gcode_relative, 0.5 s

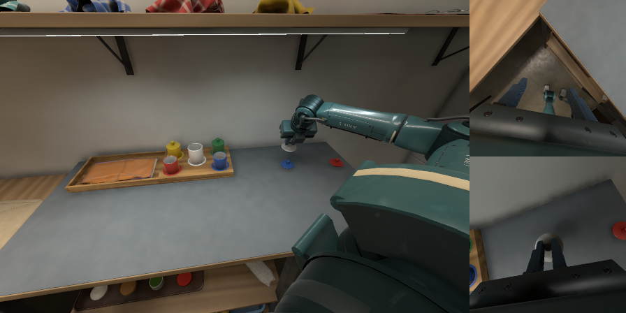R 403 -624 116, 39 -37 -84, -67 -74 2, 15. L 417 239 139, 14 0 -99, 0 -100 0, 80. Base. Head -42 36. Camera 94 -59 485, 60 -54 -59, -67 -74 0

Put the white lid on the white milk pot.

T1 G91 G1 X59.2 Y73.9 Z15.5 A0.1 B-0.1 C7.0 S9.3
